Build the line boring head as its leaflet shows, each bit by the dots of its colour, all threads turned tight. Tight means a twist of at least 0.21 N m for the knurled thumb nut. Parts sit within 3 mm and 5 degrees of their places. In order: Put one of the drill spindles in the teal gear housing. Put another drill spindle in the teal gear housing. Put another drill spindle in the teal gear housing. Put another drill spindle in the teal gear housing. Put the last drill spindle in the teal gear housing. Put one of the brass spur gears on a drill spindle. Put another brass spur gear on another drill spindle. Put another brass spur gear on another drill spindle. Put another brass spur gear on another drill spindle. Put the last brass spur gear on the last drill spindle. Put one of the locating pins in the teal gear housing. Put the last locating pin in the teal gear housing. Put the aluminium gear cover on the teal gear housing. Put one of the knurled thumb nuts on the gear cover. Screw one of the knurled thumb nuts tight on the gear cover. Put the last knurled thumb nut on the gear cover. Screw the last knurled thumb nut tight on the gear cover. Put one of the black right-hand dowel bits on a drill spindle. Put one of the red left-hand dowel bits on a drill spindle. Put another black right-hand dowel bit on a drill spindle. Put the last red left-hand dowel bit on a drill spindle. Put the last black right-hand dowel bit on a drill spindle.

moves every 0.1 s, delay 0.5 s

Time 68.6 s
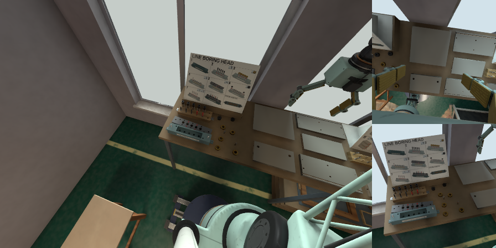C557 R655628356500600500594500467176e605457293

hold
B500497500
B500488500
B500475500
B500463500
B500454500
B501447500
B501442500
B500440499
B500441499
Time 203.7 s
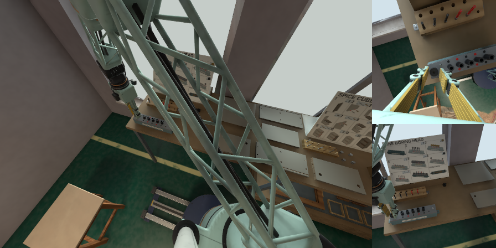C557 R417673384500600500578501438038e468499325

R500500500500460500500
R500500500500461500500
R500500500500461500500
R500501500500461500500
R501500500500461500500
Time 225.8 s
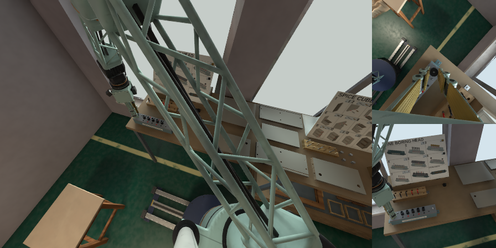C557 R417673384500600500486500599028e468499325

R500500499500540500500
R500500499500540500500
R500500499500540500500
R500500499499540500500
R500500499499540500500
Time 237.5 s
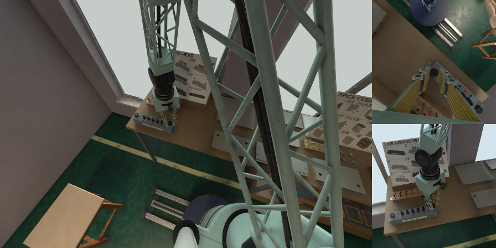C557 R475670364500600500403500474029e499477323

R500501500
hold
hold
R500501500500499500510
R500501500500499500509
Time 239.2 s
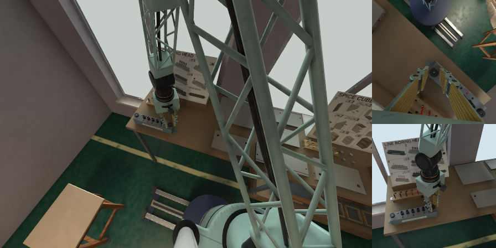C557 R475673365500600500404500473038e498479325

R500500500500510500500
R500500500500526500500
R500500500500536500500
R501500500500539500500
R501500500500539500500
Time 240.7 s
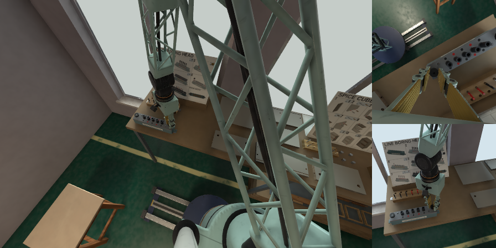C557 R475673364500600500451500587029e498479325

R501499500500539500500
R501499500500539500500
R501499500500540500500
R501499500500540500500
R501499500500540500500
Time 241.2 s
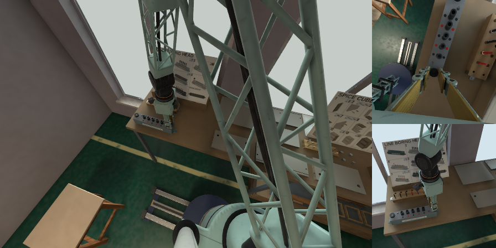C557 R475673364500600500525500597029e498479325

R501499500499540500500
R501499500499539500500
R501499500500539500500
R501499500501539500500
R501499500500540500500
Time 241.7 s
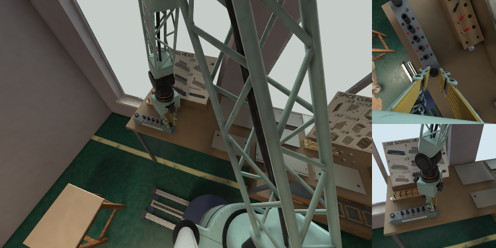C557 R475673365500600501585500553029e498479325

R500499500499540500500
R500499500500540500500
R501499500501539500500
R501499500500539500500
R500499500499540500500
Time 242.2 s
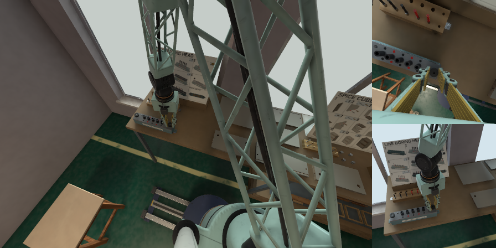C557 R475673365500600501598500480029e498479325

R500499500500540500500
R500499500500540500500
R500499500500540500500
R500499500500540500500
R500499500500539500500
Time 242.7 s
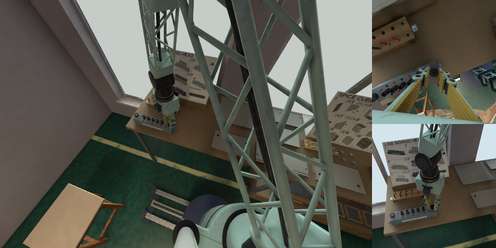C557 R475673364500600500558500418029e498480325

R500499500500539500500
R500499500500540500500
R500499500500539500500
R500499500500528500500
hold
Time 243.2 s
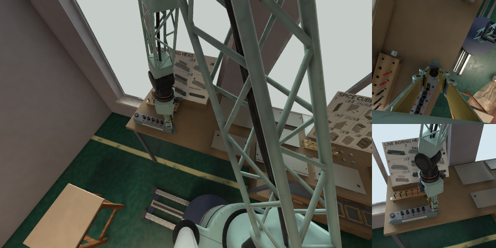C557 R475673365500600500485500401028e498480325

R500499501500502500500
hold
R500499501501500500510
hold
hold
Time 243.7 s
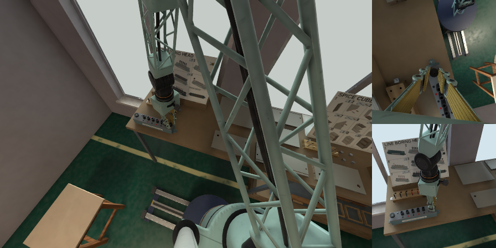C557 R475673364500600500430500429028e498480325

hold
R500500499500499500500
R500500499500488500500
R500500500500472500500
R500500500500462500500
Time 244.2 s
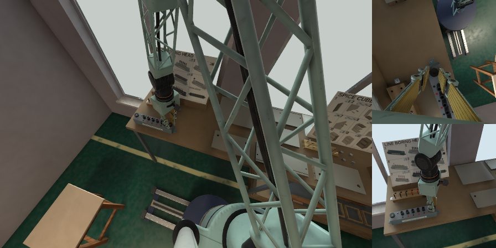C557 R475673365500600500429500429038e498480325

R500500500500460500500
R500500500500460500500
R500500500500460500500
R500500500500461500500
R500500500500461500500
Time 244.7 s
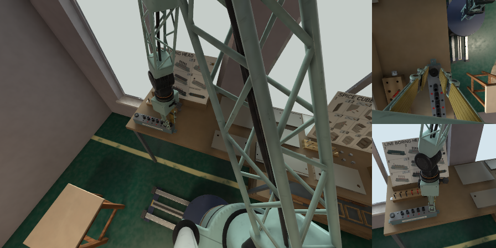C557 R475673365500600500452500412039e498479325

R500500500500460500500
R500500500500460500500
R500500500500461500500
R500500500500461500500
R500500500500460500500
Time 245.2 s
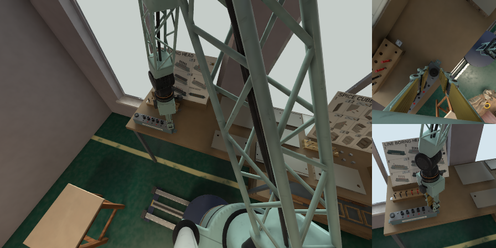C557 R475673364500600501526501403039e498479325

R500500500500460499500
R500500500500461499500
R500500500500461500500
R501500500500460500500
R500500500500460500500
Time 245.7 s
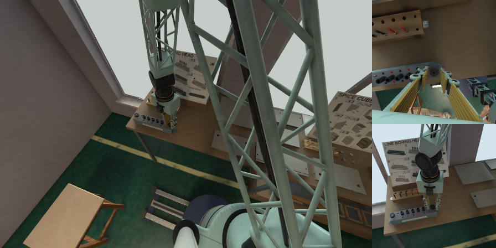C557 R475673364499600500586501448039e498479325

R499500500500461500500
R500500500500461500500
R500500500500461500500
R500500500500460500500
R500500500500461500500
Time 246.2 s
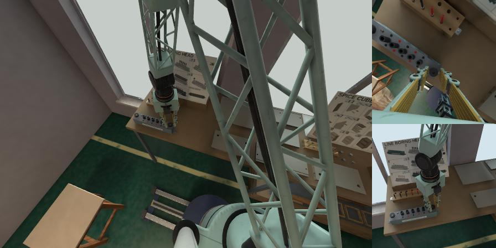C557 R475673364500600500598500522039e498479325

R500500500500461500500
R500500500500460500500
R500500500500460500500
R501500500500461500500
R501500500500461500500
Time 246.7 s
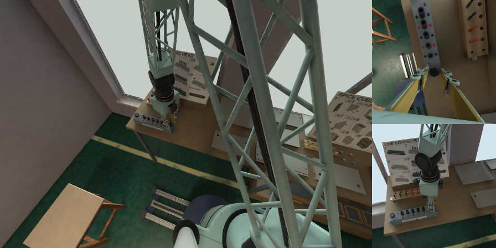C557 R475673364500600500555500583039e498479325

R500500500500460500500
R499500500500460500500
R500500500500461500500
R500500500500461500500
R500500500500460500500
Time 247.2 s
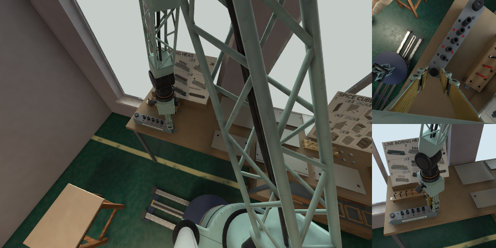C557 R475673365500600500483500599039e498479325

R500500500500460500500
R500500500500461500500
R500500500500461500500
R500500500500461500500
R500500500500462500500
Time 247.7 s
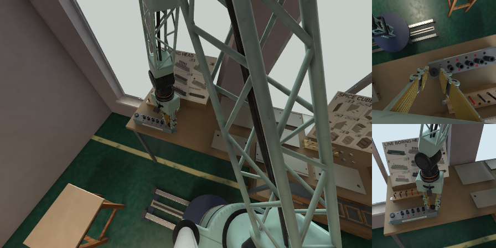C557 R475673365500600500420500559039e498480325

R500500500500475500500
hold
hold
R500500500500501500462
hold
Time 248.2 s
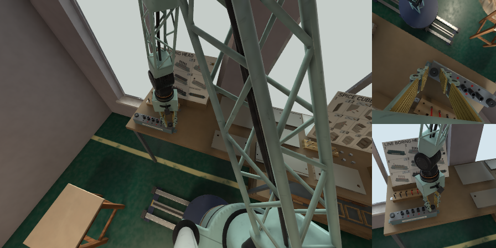C557 R475673365500600500401500488039e498480325

hold
hold
hold
hold
R501500500500502500500
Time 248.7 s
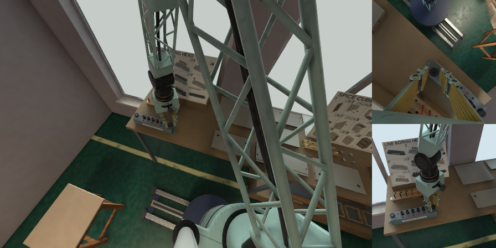C557 R475673365500600500404500474038e498480325

R501500500500515500500
R501500500500531500500
R500500500500538500500
R500500500500540500500
R501500500500541500500
R501500500500540500500
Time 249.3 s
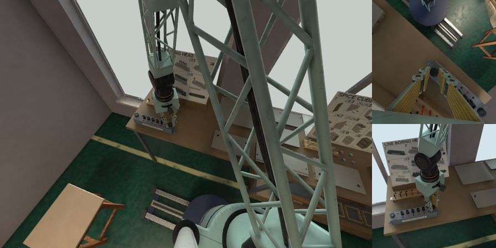C557 R475673365500600500403500478028e498480325

R501500500500539500500
R500500500500540500500
R500500500500540500500
R500500500500539500500
R501500500500540500500
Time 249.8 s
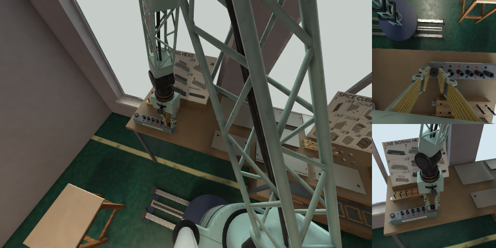C557 R475673365500600500413500549028e498480325

R501500500500540500500
R500500500500539499500
R500500500500539500500
R500500500500540500500
R501499500500540501500
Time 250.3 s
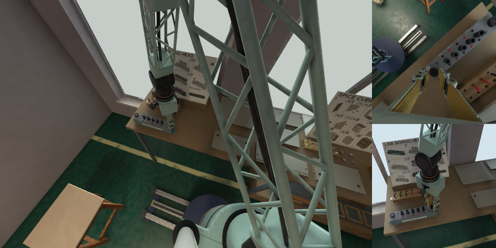C557 R475673364499600500470500595028e498480325

R500499500500540500500
R500499500500539499500
R500499500499539500500
R500499500500540500500
R501499500500540500500
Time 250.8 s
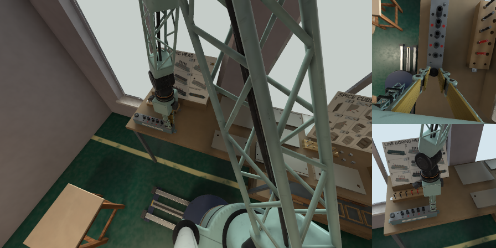C557 R475673364499600500544500590028e498480325

R500499500500540500500
R501499500500540500500
R500499500500539500500
R501499500500539500500
R501499500500540500500
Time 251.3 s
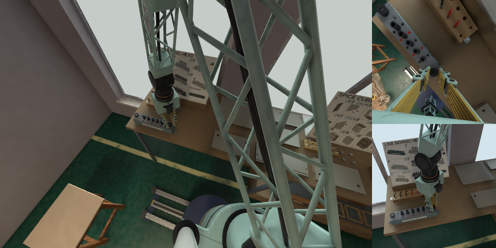C557 R475673364500600500594500534028e498480325

R501499500500540500500
R501499500500539500500
R500499500501539499500
R501499500500540500500
R501499500500540500500
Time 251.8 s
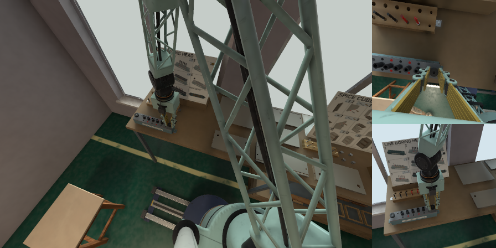C557 R475673365500600500592500460028e498480325

R501499500500540500500
R500499500500540499500
R501499500500539500500
R501499500500540501500
R501499500500540500500
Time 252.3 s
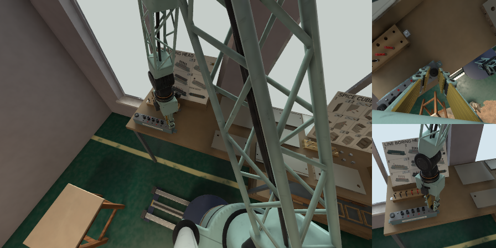C557 R475673364499600500539500408028e498480325

R501499500500540499500
R501499500500536500500
R500499500500522500500
hold
hold
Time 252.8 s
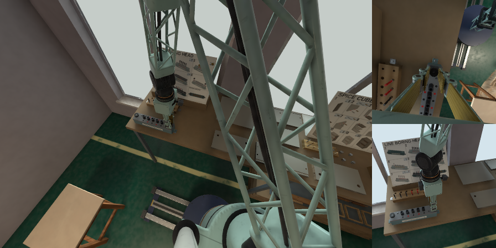C557 R475673365499600500464500407028e498479325

hold
hold
R501499500500500500510
hold
hold
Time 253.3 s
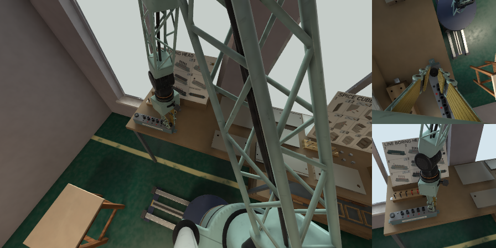C557 R475673364500600500430500429028e498480325

hold
hold
hold
R500500500500496500500
R500500500500482500500
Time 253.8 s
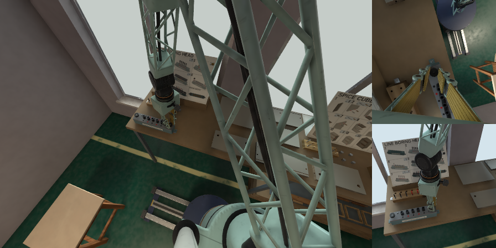C557 R475673364500600500430500429033e498480325

R500500500500467500500
R500500500500461500500
R500500500500460500500
R500500500500460500500
R500500500500460500500
R500500500500461500500
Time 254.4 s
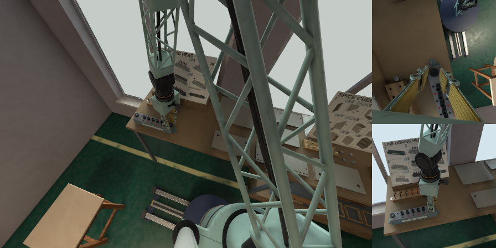C557 R475673365500600500439500421038e498479325

R500500500500461500500
R500500500500460500500
R500500500500460500500
R500500500500461500500
R500500500500461500500
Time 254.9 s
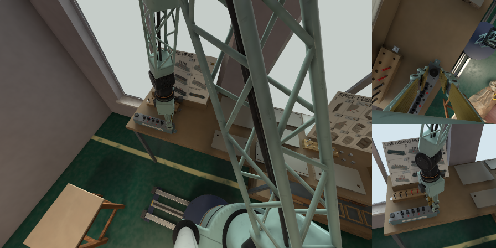C557 R475673365500600500510500401038e498479325

R500500500500460500500
R500500500500461500500
R500500500500461500500
R500500500500460500500
R500500500500460500500
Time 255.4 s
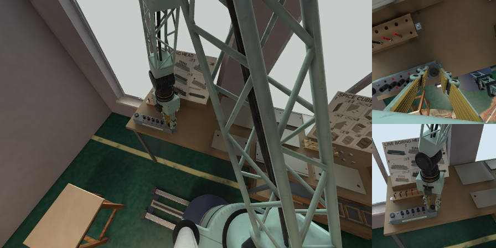C557 R475673364500600500576500435038e498479325

R500500500500461500500
R500500500500461500500
R500500500500460500500
R500500500501460500500
R500500500501461500500
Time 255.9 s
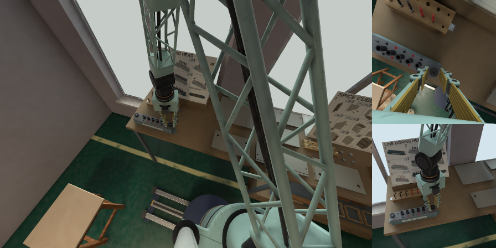C557 R475673365500600500600500505038e498479325

R500500500500461500500
R500500500500460500500
R500500500500460500500
R500500500500461500500
R500500500500461500500
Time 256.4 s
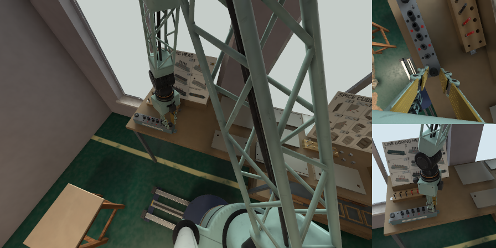C557 R475673365500600500568500573038e498479325

R500500500500460500500
R500500500500461500500
R500500500500461500500
R500500500500461500500
R500500500500460500500
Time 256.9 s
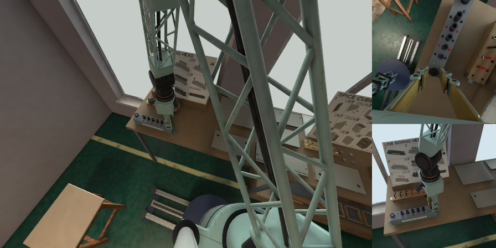C557 R475673365500600500500500600038e498479325

R500500500500460500500
R500500500500460500500
R500500500501461500500
R500500500500461500500
R500500500500461500500
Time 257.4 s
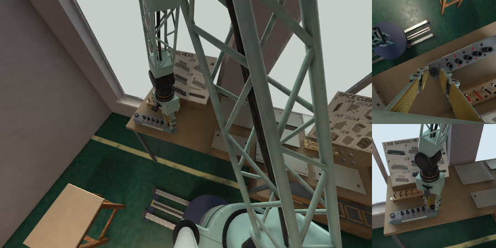C557 R475673365500600500431500572038e498480325

R500500500500467500500
R500500500500482500500
R500500500
hold
R500500500500501500462
